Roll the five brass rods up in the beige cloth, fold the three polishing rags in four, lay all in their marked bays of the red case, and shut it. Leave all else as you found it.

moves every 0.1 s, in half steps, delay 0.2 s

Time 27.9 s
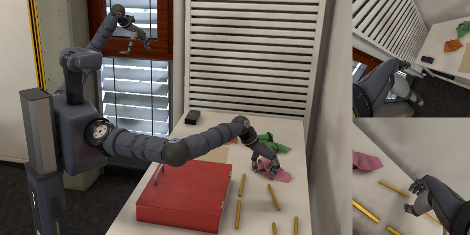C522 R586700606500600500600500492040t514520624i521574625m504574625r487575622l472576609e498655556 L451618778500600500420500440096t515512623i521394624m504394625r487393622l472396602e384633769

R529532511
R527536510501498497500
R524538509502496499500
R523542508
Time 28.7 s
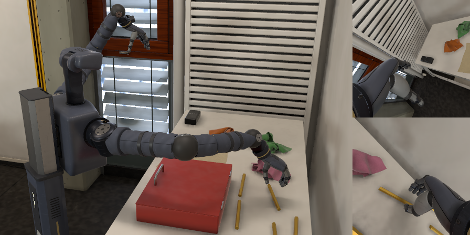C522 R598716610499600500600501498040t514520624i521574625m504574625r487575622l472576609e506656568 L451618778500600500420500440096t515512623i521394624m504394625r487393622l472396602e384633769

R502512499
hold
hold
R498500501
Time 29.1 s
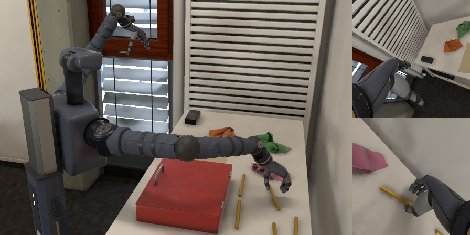C522 R599722611500600500600500499040t514520624i521574625m504574625r487575622l472576609e507658570 L451618778500600500420500440096t515512623i521394624m504394625r487393622l472396602e384633769

hold
R500504500
R500514500
R498524501
R497530502
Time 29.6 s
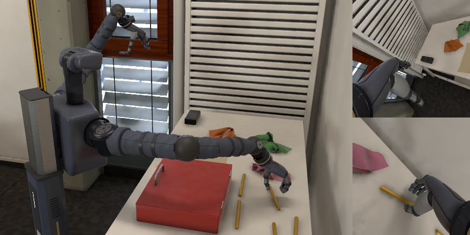C522 R599723611500600500600500499040t514520624i521574625m504574625r487575622l472576609e507658570 L451618778500600500420500440096t515512623i521394624m504394625r487393622l472396602e384633769

R498530504
R498526501
R498520501
R498514501
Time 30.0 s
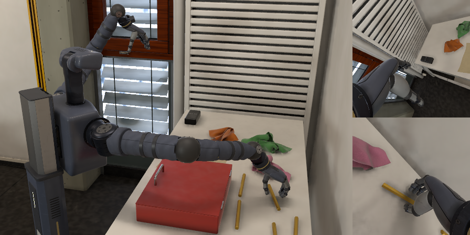C522 R599729611500600500600500499040t514520624i521574625m504574625r487575622l472576609e508660571 L451618778500600500420500440096t515512623i521394624m504394625r487393622l472396602e384633769

R500508500
R500504500
R500504500
Rt501499500
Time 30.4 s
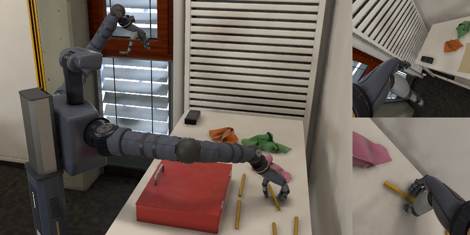C522 R599732611500600500600500499040t515520624i521574625m504574625r487575622l472576609e508661571 L451618778500600500420500440096t515512623i521394624m504394625r487393622l472396602e384633769

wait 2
Rt501505500i500495500m500495500r500495500l500495500
hold
Ri500495500m500495500r500495500l500495500
R500502500t500505500i500495500m500495500r500494500l500495500
Rt500505500i500495500m500495500r500495500l500495500
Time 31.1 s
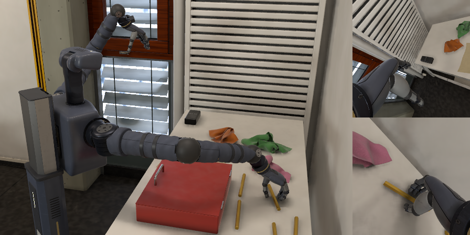C522 R599732611500600500600500499033t515522624i521570625m504570625r487570622l472572609e508661571 L451618778500600500420500440096t515512623i521394624m504394625r487393622l472396602e384633769

Rt500505500i500495500m500495500r500494500l500495500
Rt500505500i500495500m500495500r500494500l500494500
Rt500506500i500495500m500495500r500494500l500494500
Rt500506500i500495500m500495500r500494500l500494500
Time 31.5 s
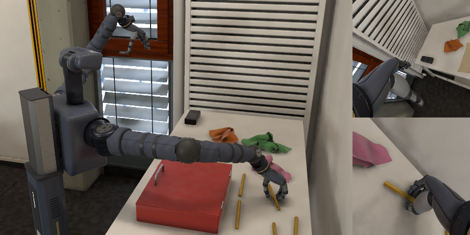C522 R599732612500600500600500499024t515526625i521565625m504564625r487564622l472567609e508661571 L451618778500600500420500440096t515512623i521394624m504394625r487393622l472396602e384633769

Rt500506500i500494500m500499500r500494500l500494500
Rt500507500i500494500m500501500r500494500l500494500
Rt500507500i500494500r500494500l500494500
Rt500504499i500498499m500499500r500499499l500497500
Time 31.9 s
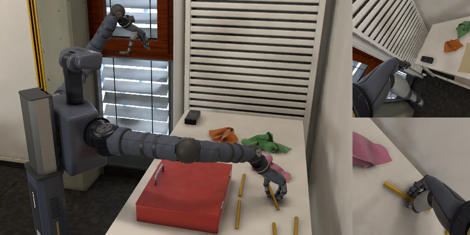C522 R599732612500600500600500499014t515530625i521559626m504560625r487557622l472559609e508661571 L451618778500600500420500440096t515512623i521394624m504394625r487393622l472396602e384633769

Rt501510497i500495498m500497499r500497499
hold
Rt501512497i499494498m500496499r500498499l500498500
R500500500r501497499
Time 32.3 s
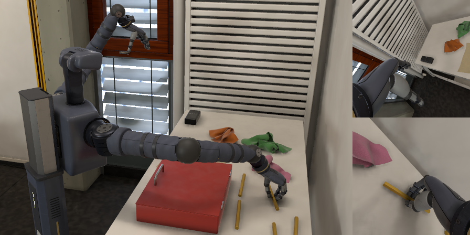C522 R599732612500600500600500499011t515532625i521557626m504560625r487555622l472555609e508661571 L451618778500600500420500440096t515512623i521394624m504394625r487393622l472396602e384633769

R500496500
R502492499t501510497
R500486500
R500482500
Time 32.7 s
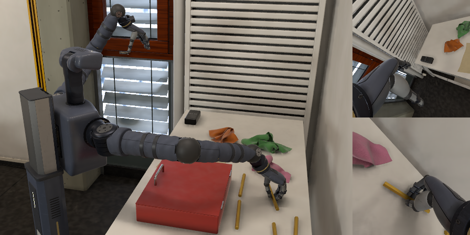C522 R599731612500600500600500499008t515534625i521556625m504557625r488554622l472553609e508661571 L451618778500600500420500440096t515512623i521394624m504394625r487393622l472396602e384633769

R499480503t500505499i500496499
R498478504t500503499
R497474506t500504499
R497470511t500501501i501498501m500497501r500499500
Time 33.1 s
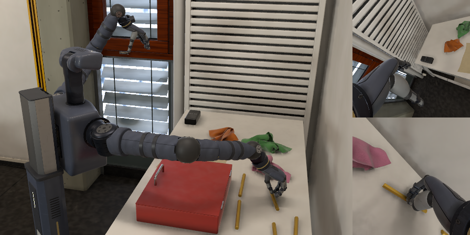C522 R599727612500600500600500499000t516541623i520553624m504556624r488552621l472553609e508660570 L451618778500600500420500440096t515512623i521394624m504394625r487393622l472396602e384633769

R496470514
R495476512m500496500
R498484508i499497499m500499500
R499494503t501513495i499491496m500497498
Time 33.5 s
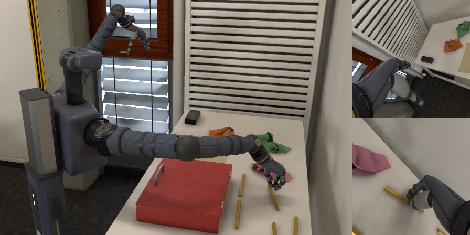C522 R598721614500600500600500499000t515540624i522552626m504554625r488551621l472553609e507658570 L451618778500600500420500440096t515512623i521394624m504394625r487393622l472396602e384633769

Rt502523490i498486494m500495497
Rt503527487i498485493m500493497
hold
Rt504519491i498488495m501496498
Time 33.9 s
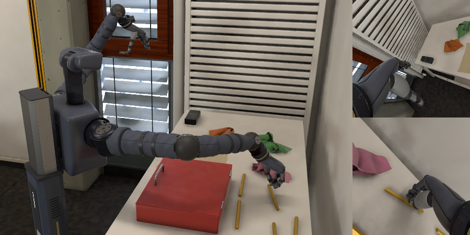C522 R598720615500600500600500499000t514544623i521551625m504551624r488551621l472553609e507657570 L451618778500600500420500440096t515512623i521394624m504394625r487393622l472396602e384633769

Rt502499501i496509503m501492491r500496497l501499499
Rt500475507i496533506m502487474r502486483l505491493
Rt498451508i495551502m503490460r503483462l510482475
Rt500444507i495550500m503494458r502493453l507486459
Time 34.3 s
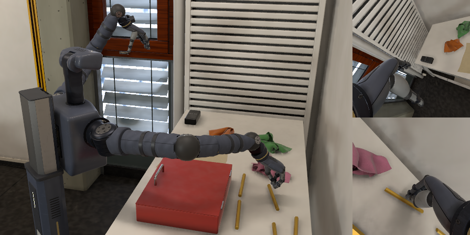C522 R598720615500600500600500499000t514554619i522549625m503551622r488549620l473552609e507657570 L451618778500600500420500440096t515512623i521394624m504394625r487393622l472396602e384633769

Rt498452499i496533495m501502472r500503464l501496460
Rt502473495i497514496m500502489
Rm500500495l499502492
Rm500500498r500500498l500500498
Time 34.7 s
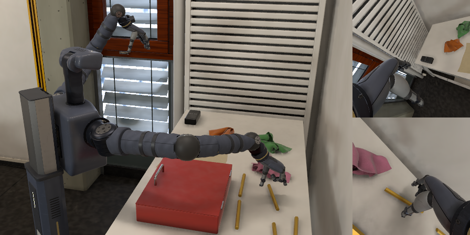C522 R598720615500600500600500499060t514497626i517601625m506543577r490539569l480537565e507657570 L451618778500600500420500440096t515512623i521394624m504394625r487393622l472396602e384633769

Rr500500499l500500498
R500502500t500512501i499492501l500501498
R501506497t500516500i499489501
R500510493t500516498i500488501
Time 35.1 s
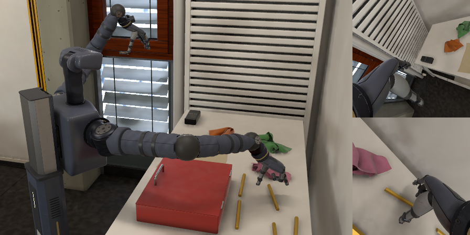C522 R598720615500600500600500499071t515488623i516605624m506543574r490540566l479538560e507657570 L451618778500600500420500440096t515512623i521394624m504394625r487393622l472396602e384633769

R500514488t500511491i500487492
R502518487t500513484i500487487
R502518487i501487483
R501516490t501512490i501490489
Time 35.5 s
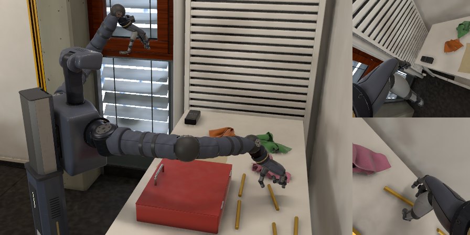C522 R598723613500600500600500499042t516508619i515587622m506543574r490540566l479539560e507658570 L451618778500600500420500440096t515512623i521394624m504394625r487393622l472396602e384633769

R502514492t501511496i501490495
R501508495t501507498i501490499
Rt500502500i501495500
Ri501496500
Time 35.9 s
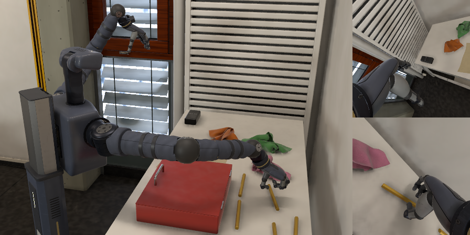C522 R598726611500600500600500499021t517522607i516573608m506543574r490540566l479539560e507660569 L451618778500600500420500440096t515512623i521394624m504394625r487393622l472396602e384633769

Ri500498500
Rt500502500
Rt500500499
Rt501504498i501495498m500500499r500501499l500500499
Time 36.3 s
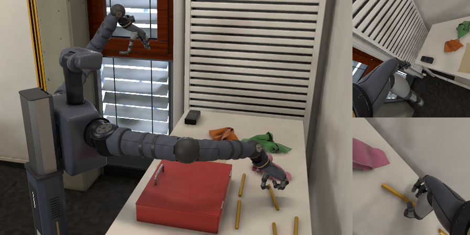C522 R598726611500600500600500499016t517524607i517567608m506543574r490540566l479539560e507660569 L451618778500600500420500440096t515512623i521394624m504394625r487393622l472396602e384633769

Rt501503500i500499500m500501500l501500500
Rt501504500i501496499m500500499l500500499
R500506500t500501501i499503501m500500501l500500501
R502514499r500500501
R503524498
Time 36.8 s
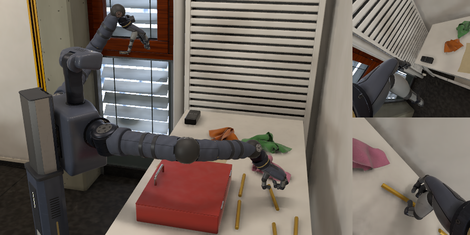C522 R598726611500600500600500499012t517527606i518564607m506544573r490541565l479539559e507660569 L451618778500600500420500440096t515512623i521394624m504394625r487393622l472396602e384633769

R503532498i500501500
R502532496
R501526497
R500520500
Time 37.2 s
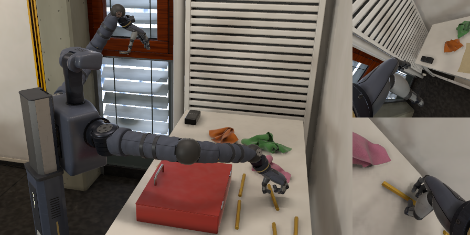C522 R599732611500600500600500499013t517527607i517567608m506543574r490541566l478539560e508661571 L451618778500600500420500440096t515512623i521394624m504394625r487393622l472396602e384633769

R500516500
R500512500
R500508500
hold
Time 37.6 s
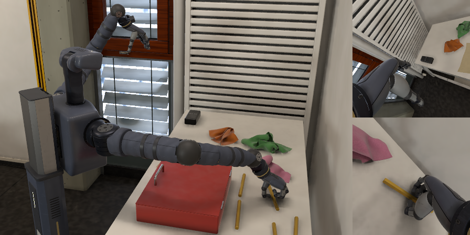C522 R599736610500600500600500499013t517527607i517567608m506543574r490541566l478539560e508663572 L451618778500600500420500440096t515512623i521394624m504394625r487393622l472396602e384633769

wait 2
Rt500505500i500496501
hold
Ri500495501
Rt500498500i500495500
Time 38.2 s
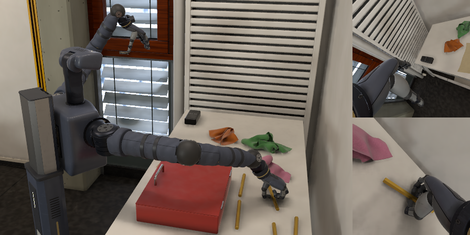C522 R599737610500600500600500499011t517529606i517566607m506543574r490541566l478539560e508663572 L451618778500600500420500440096t515512623i521394624m504394625r487393622l472396602e384633769

Ri500495500
Ri500495500
Ri500495500
Ri500498500
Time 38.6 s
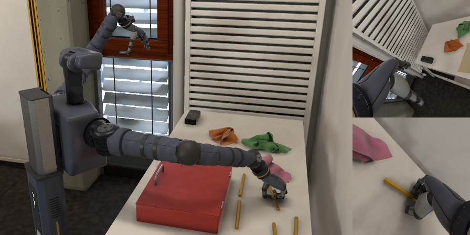C522 R599737610500600500600500499008t517529606i518560607m506543574r490541566l478539560e508663572 L451618778500600500420500440096t515512623i521394624m504394625r487393622l472396602e384633769

Rt500502499i500499499m500500499r500500499l500500499
Rt501504498i501498498m500500497r500500497l501500497
hold
Rt501504499i501497499m500500497r500500497
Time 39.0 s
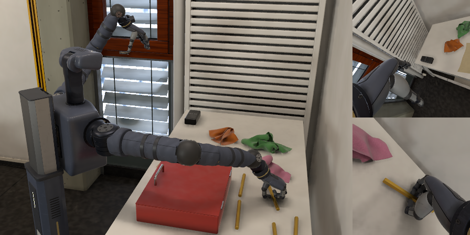C522 R599737610500600500600500499006t517529606i518558607m506543574r490541566l478539560e508663572 L451618778500600500420500440096t515512623i521394624m504394625r487393622l472396602e384633769

R500500500t500504499i500496499m500500497r500500497l501500497
Rt500505499i500495499m500500497
Ri501493498m500500497r500500497
R502500499m500500497r500500497l500500498
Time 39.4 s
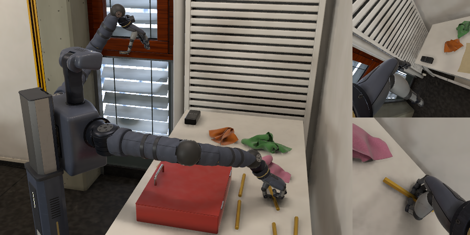C522 R599737610500600500600500499003t518533606i519558607m506544570r490540562l479539556e508663572 L451618778500600500420500440096t515512623i521394624m504394625r487393622l472396602e384633769

Rm500500497l500500498
Rm500500497r500501497l500500498
hold
Rm500501498l500501499
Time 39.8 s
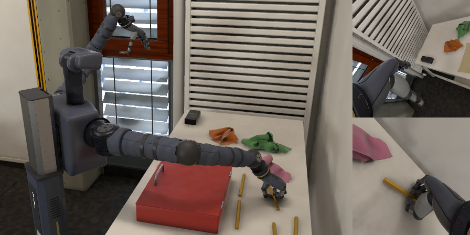C522 R599737610500600500600500499003t518533607i519557608m507544566r491540559l479539553e508663572 L451618778500600500420500440096t515512623i521394624m504394625r487393622l472396602e384633769

Rm500501498r499501498l500501499
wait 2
R500498500r500502499l500501499
R500494500
R500490500
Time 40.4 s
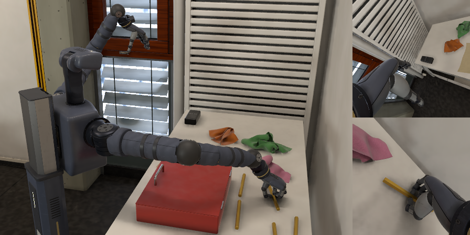C522 R599736610500600500600500499003t518533607i519557608m507545563r490542556l479540552e508663572 L451618778500600500420500440096t515512623i521394624m504394625r487393622l472396602e384633769

R500486500t499502498i500495497l500501500
R500480500
R500478500t500503497i501494496
R500478500
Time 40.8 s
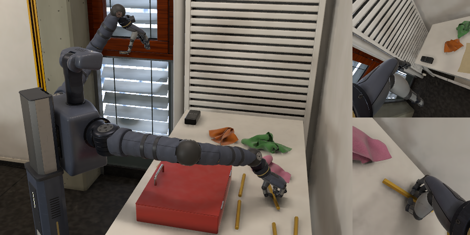C522 R599735610500600499600500499002t518533606i518557608m507545563r490543556l478541551e508663571 L451618778500600500420500440096t515512623i521394624m504394625r487393622l472396602e384633769

R498482501
R498486501
R500488500
hold
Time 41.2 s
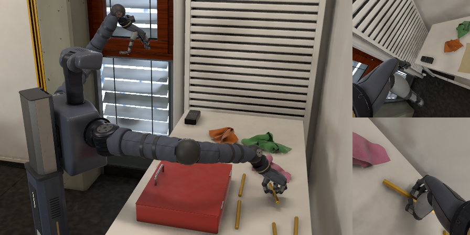C522 R599731610500600500600500499002t518533606i519557608m507545563r490543556l478542551e508662570 L451618778500600500420500440096t515512623i521394624m504394625r487393622l472396602e384633769

hold
hold
R499488503
R499476505
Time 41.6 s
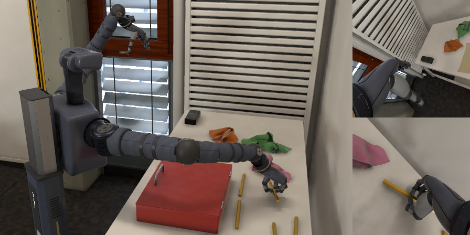C522 R599730610500600500600500499002t518533606i519557608m507545563r490543556l478542551e508661570 L451618778500600500420500440096t515512623i521394624m504394625r487393622l472396602e384633769

R496462509500502500500
R495456515500504500500
R493456520500504500500
R492460526500504500500
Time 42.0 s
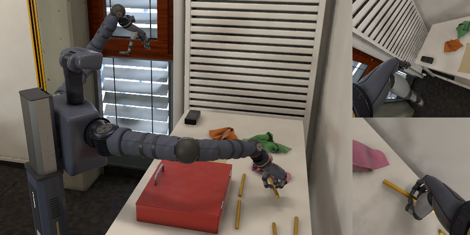C522 R599724612500600500600500498002t518533606i519557608m507545563r490543556l478542551e507660570 L451618778500600500420500440096t515512623i521394624m504394625r487393622l472396602e384633769

R491468528500504500500
R492476530500504500500
R491482537500504500500
R487486546500504500500t499503498i501493495e509486525
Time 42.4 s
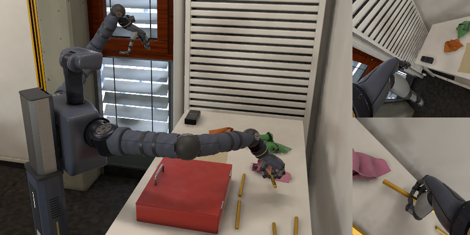C522 R597717617500600500600500494002t518533606i519557608m507545563r490543556l478542551e507657571 L451618778500600500420500440096t515512623i521394624m504394625r487393622l472396602e384633769

R486488556500504500500e512482532
R486488564500506500500
R485488571500506500500
R484490576500504500500
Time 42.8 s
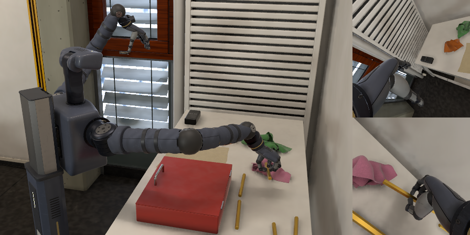C522 R595714628500600500600500491002t518533607i518557608m507545563r490543556l478542551e509654576 L451618778500600500420500440096t515512623i521394624m504394625r487393622l472396602e384633769

R483490579500504500500
R478490579500506500500
R475492577500506500500
R474494572500504500500
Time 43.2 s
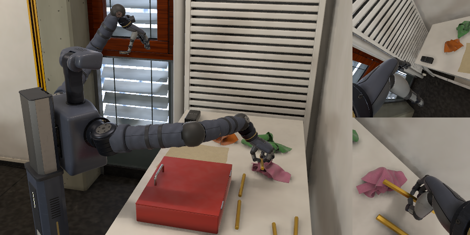C522 R591712645500600500599500487002t518533607i519557608m507545563r490543556l478542551e512652587 L451618778500600500420500440096t515512623i521394624m504394625r487393622l472396602e383633769

R473496566501504502500
R470496561501506502500e501488546
R466496557
R462498554500504500500
